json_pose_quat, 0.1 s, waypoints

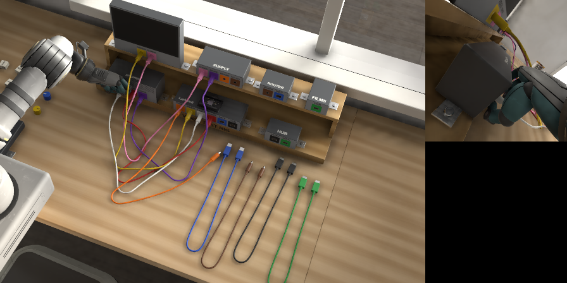R 538 -84 816, 13 -31 -94, 2 -95 31, 11, tips 13 23 90, 14 57 92, 5 37 56. Base. Camera -362 -688 2160, 53 19 -83, 39 -92 4
{"arm": {"position": [0.538, -0.084, 0.816], "rotation": [0.157, 0.985, 0.020, 0.064], "gripper": 0.011, "thumb": [0.013, 0.023, 0.090], "index": [0.014, 0.057, 0.092], "middle": [0.005, 0.037, 0.056]}, "base": [0.000, 0.000, 0.000]}

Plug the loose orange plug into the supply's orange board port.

{"arm": {"position": [0.536, -0.085, 0.817], "rotation": [0.155, 0.986, 0.026, 0.064], "gripper": 0.012, "thumb": [0.014, 0.022, 0.090], "middle": [0.005, 0.037, 0.061]}}
